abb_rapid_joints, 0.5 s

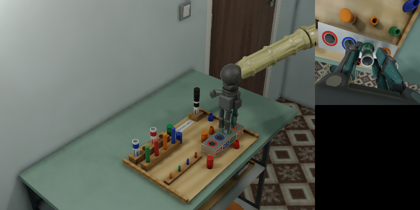R joints 109 49 60 111 96 72 -120, 696 -230 102, 0 0 -100, -5 -100 0, 35. Torso joints 653. Camera 42 979 1105, 54 -63 -56, -77 -64 -3
MoveAbsJ [108.8,49.3,60.4,110.9,96.5,71.8,-119.6], vmax, fine, tool0;
g_MoveTo 35.4;
Set_torso [652.6];

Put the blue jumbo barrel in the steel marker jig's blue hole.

MoveAbsJ [110.4,49.7,62.4,111.0,98.5,74.6,-120.0], vmax, fine, tool0;
